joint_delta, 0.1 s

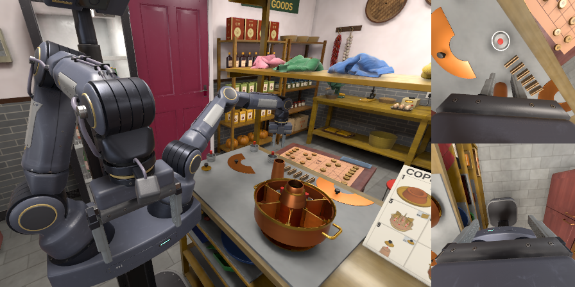R joints 91 -42 99 92 22 84 6, 374 -39 1173, 0 0 -100, 0 -100 0, 110. L joints 115 44 58 49 -42 82 58, 48 783 1004, 0 0 -100, 74 67 0, 34. Torso joints 563. Base. Camera 664 -105 1458, -73 56 -40, 61 79 -1

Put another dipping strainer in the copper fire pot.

R500500500499500501500500 L463568477351476543417500 B500500500
